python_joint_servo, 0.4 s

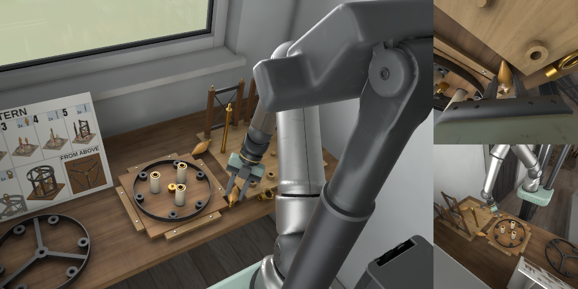R joints 25 46 -3 113 27 44 -7, 418 -125 784, -16 39 -91, -70 -69 -18, 33. Torso joints 520. Camera -203 416 1719, 60 -44 -67, -51 -85 10
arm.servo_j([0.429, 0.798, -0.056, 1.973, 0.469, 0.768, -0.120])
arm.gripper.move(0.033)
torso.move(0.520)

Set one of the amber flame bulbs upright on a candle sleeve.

arm.servo_j([0.438, 0.742, -0.050, 1.990, 0.457, 0.802, -0.139])
arm.gripper.move(0.025)
